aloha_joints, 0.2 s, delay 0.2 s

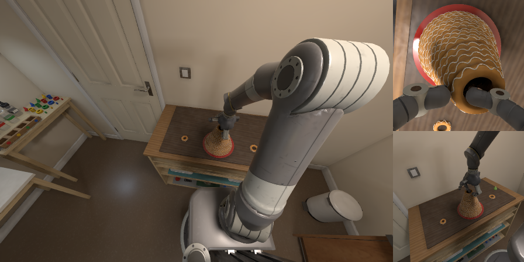R joints 17 16 17 125 -17 38 -5, 519 -10 210, 13 0 -99, 99 1 13, 17, tips 0 -22 158, 30 101 173, 0 19 161, -30 100 173. Torso joints 860. Base. Camera 15 157 872, 61 0 -79, 0 -100 0
[0.292, 0.275, 0.293, 2.178, -0.304, 0.664, -0.093, 0.11, 0.000, -0.022, 0.158, 0.030, 0.101, 0.173, 0.000, 0.019, 0.161, -0.030, 0.100, 0.173, 0.860, 0.000, 0.000, 0.000]

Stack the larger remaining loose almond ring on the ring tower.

[0.298, 0.254, 0.298, 2.172, -0.299, 0.693, -0.112, 0.12, 0.000, -0.022, 0.158, 0.030, 0.124, 0.158, 0.000, 0.020, 0.160, -0.030, 0.122, 0.159, 0.860, 0.000, 0.000, 0.000]
